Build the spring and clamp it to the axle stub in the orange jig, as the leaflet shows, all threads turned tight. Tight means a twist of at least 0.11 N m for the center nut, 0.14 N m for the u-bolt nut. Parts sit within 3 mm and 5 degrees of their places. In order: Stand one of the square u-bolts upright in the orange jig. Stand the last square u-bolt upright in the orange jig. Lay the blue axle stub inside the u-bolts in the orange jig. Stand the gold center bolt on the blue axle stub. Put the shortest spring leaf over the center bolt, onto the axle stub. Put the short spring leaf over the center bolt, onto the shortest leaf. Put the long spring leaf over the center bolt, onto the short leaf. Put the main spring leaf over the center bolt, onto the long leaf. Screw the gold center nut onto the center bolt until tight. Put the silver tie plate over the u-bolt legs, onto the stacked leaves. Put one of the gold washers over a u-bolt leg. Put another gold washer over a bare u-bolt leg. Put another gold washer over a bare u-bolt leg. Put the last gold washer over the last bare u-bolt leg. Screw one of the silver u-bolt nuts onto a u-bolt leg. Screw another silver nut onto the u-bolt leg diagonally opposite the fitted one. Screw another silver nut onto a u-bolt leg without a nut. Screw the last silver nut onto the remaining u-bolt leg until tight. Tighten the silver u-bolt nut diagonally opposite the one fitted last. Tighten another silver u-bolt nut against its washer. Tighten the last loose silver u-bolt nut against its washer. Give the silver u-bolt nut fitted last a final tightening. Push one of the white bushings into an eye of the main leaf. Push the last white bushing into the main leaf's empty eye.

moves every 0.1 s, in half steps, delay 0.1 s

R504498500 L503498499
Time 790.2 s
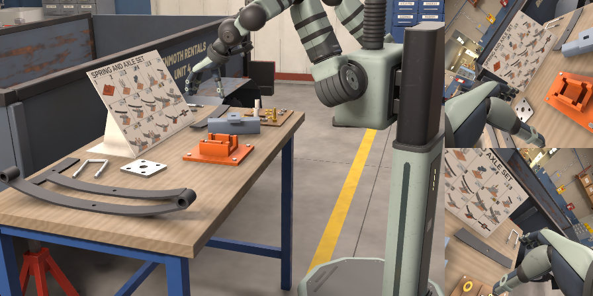C520 R503585726501600500418501558081t513490603i518589604m503590605r489590602e591534719 L484592617499600500581500442081t513510603i518411604m503411605r489410602e549524637

Rm500499500
Ri498500500m500484499r500491501
Ri496500500m500463488r500464495 L503498502
Ri496500500m501452468r502446473
Ri497500500m502463463r502455456
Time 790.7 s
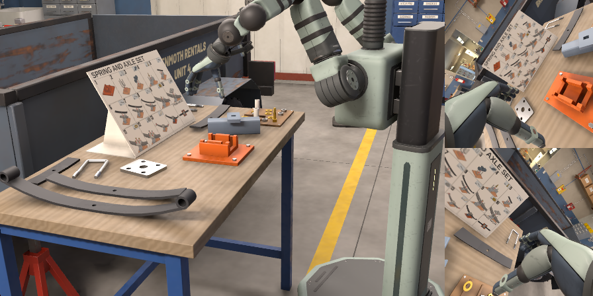C520 R503584726501600500418501558079t513490603i516589604m503573604r489578603e591534719 L484592617499600500581500442081t513510603i518411604m503411605r489410602e549524637

Rm502482471r502478459
Rm501495487r501496477
Rm500498494
Rm500500496r500500497
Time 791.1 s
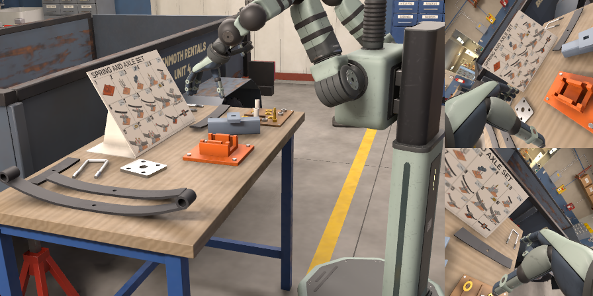C520 R503584726501600500418501558061t513490603i513589604m505537566r491534558e591534719 L484592618499600500581500442081t513510603i518411604m503411605r489410602e549524638

R506504509500504500500t500503501i500497501
R514512523500510500500t500507501i500493501
R525524542500518500500t500509499i499490498
R535534560499526502500t500511494i500489493
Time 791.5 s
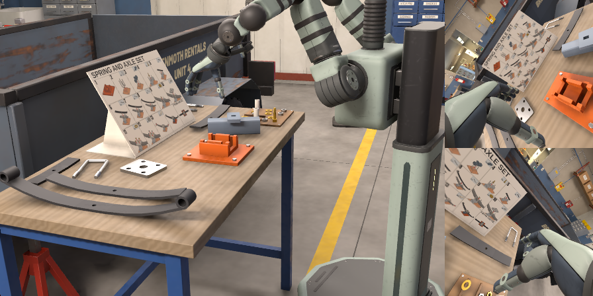C520 R505586729501600500421501561054t513494604i513584605m505537563r491534556e592534720 L484592617499600500581500442081t513510603i518411604m503411605r489410602e549524638

R542542575499534502500t500511489i500490489
R547546585500538500500t500511488i500491489
R549548586500538500500t500510491i500491493
R549548586500538500500t501510495i501490496
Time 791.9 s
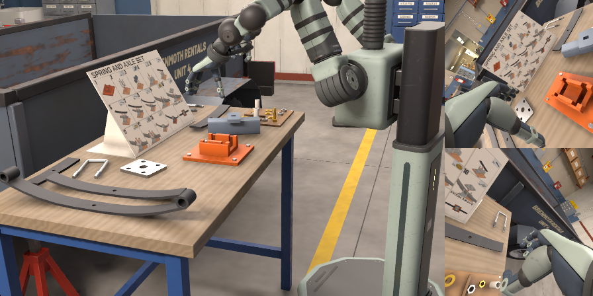C520 R513596746501600499439501579033t513508594i513570594m505537563r491534555e594535728 L484592618499600500581500442081t513510603i518411604m503411605r489410602e549524638

R549548586500540500500t501510498i501490499
R548548588500540500500t501506499i501495499
R549548586500540500500t500502500i500496500
R549548586500538500500i500498500e494522527
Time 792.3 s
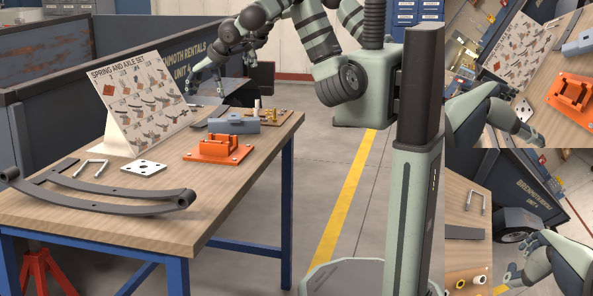C520 R523606764500600499464501593018t514518590i514560591m505537563r491534555e595538736 L484592618499600500581500442081t513510603i518411604m503411605r489410602e549524637

R549548586500538500500e494524525
R549548586502538501500t500502500e489530528
R546548587502540501500t500501499i500498499e487538532
R546548587500540500500t500506498i501493498m500500498r500500498
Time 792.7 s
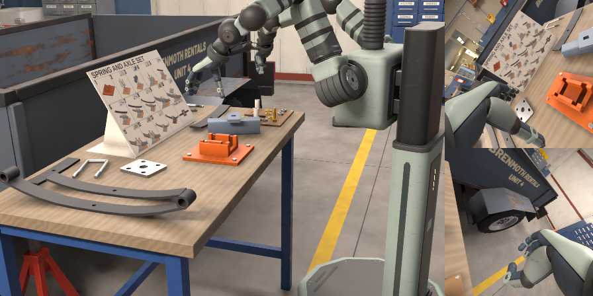C520 R533617783500600499492501600017t514518591i514558591m505537563r491534555e595543743 L484592618499600500581500442081t513510603i518411604m503411605r489410602e549524637

R549548586500538500500t500502500i500499500m500500499r501500500
R549548586502538501500t500503500i500498500r500500499e480544520
R547546585502538501500t500500501i499504501m500500501r500500501
R546546584500538500500
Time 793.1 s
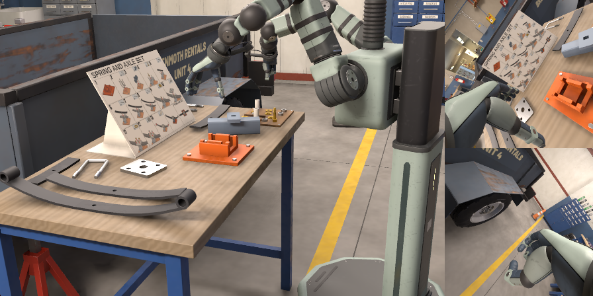C520 R543628801500600499521501598012t514522590i515555591m505537561r492534555e592552749 L485592618499600500581500442081t513510603i518411604m503411605r489410602e549524637

R547546585500538500500
R546546584503536499500
R542542575503534499500
R535534560500528500500
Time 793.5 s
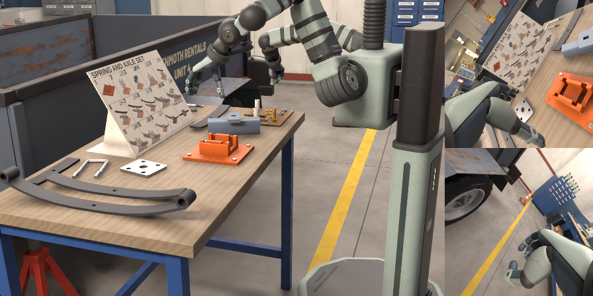C520 R552638820501600499547500588013t514521591i514558591m505537562r492534555e586567753 L484592618499600500581500442081t513510603i518411604m503411605r489410602e549524637

R524522544502520501500
R514512526502512501500
R509506513
hold
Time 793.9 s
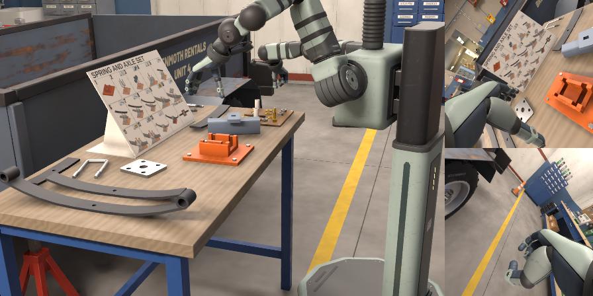C520 R557643828500600499559500580013t514521591i514558591m505537562r492534555e581586753 L484592618499600500581500442081t513510603i518411604m503411605r489410602e549524637

hold
hold
R504498498500502500500
hold
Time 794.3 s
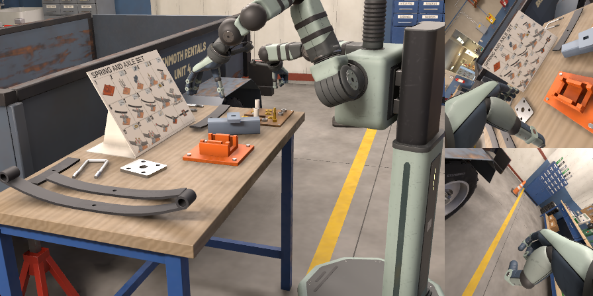C520 R557643829500600499559500580013t514521591i514558591m505537562r492534555e582587753 L485592618499600500582500442081t513510603i518411604m503411605r489410602e549524637

R505494496e500504500 L501494498e497494501
R505480496e500488500 L501480498e497482501
R504464498e500470500 L503464499e496468502
R504458498e500462500 L504458498e496460502
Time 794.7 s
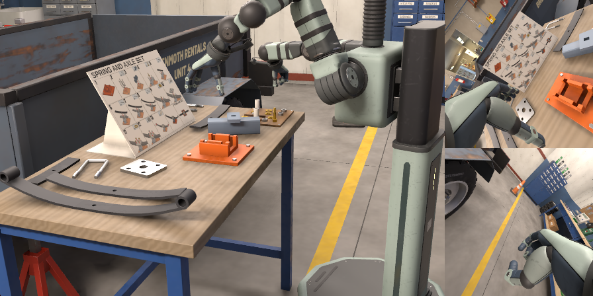C520 R557640829500600499560500580013t514521591i514558591m505537562r492534555e581587753 L484589618499600500581500442081t513510603i518411604m503411605r489410602e549522637

R504466498e500470500 L504466498e496466502
R504482498 L503482499e496484502
Le496498502
hold
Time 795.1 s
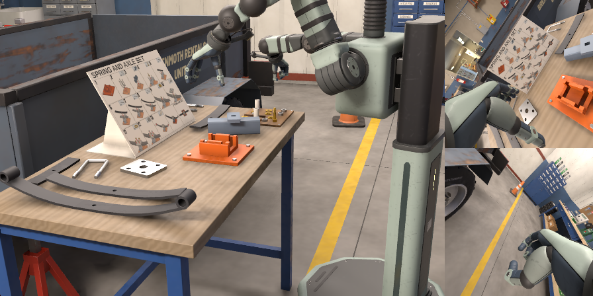C520 R557635829500600499560500580013t514521591i514558591m505537562r492534555e581580753 L485583618499600500581500442081t513510603i518411604m503411605r489410602e549515637

hold
hold
B501501501
R505498496 B507507506
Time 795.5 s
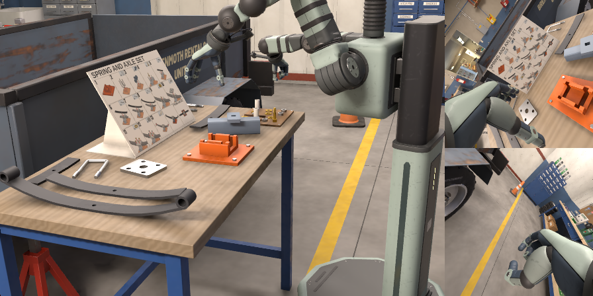C520 R557635829500600499560500580013t514521591i514558591m505537562r492534555e581580753 L485583618499600500581500442081t513510603i518411604m503411605r489410602e549516637

B516517515
L493504496 B524528524
B531536531
B537543536
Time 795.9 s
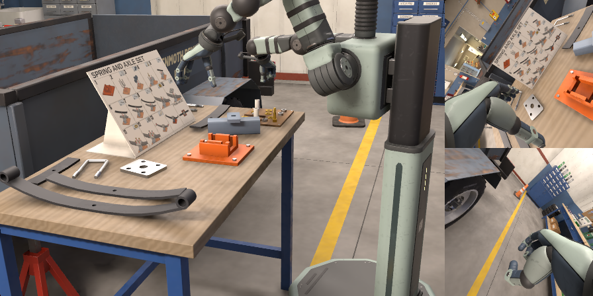C520 R543635825500600499557501582013t514521591i514558591m505537562r492534555e569580750 L479582611499600499584501445081t513510603i518411604m503411605r489410602e541516633

B541547539
B541548540
B540546540
B537543537
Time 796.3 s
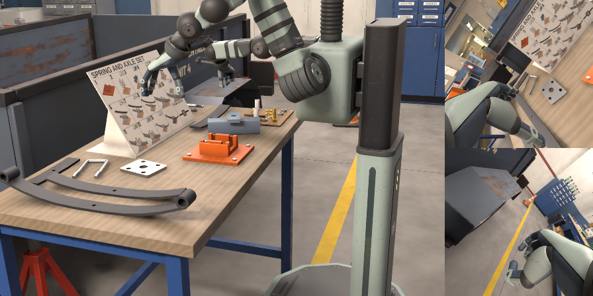C520 R498635808501600499547500588013t514521591i514558591m505537562r492534555e534580736 L458584588500600500589500455081t513510603i518411604m503411605r489410602e519516617

B532537532
B526529525
B518520517
B509510509
